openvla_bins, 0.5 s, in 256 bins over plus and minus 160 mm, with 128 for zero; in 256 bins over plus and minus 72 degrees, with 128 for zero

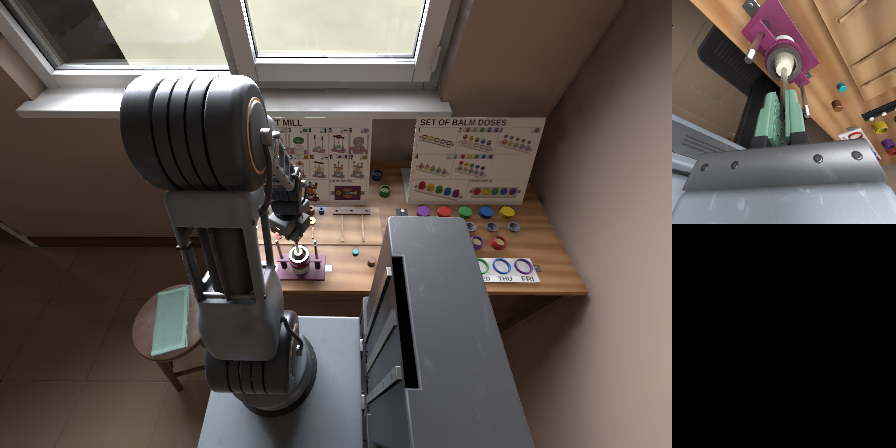R -109 26 745, 0 58 81, 50 -70 50, 7. Base. Head -89 54. Camera 1547, 0 -58 -81

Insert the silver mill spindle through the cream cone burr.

128 132 133 128 128 128 0 128 128 128 128 128
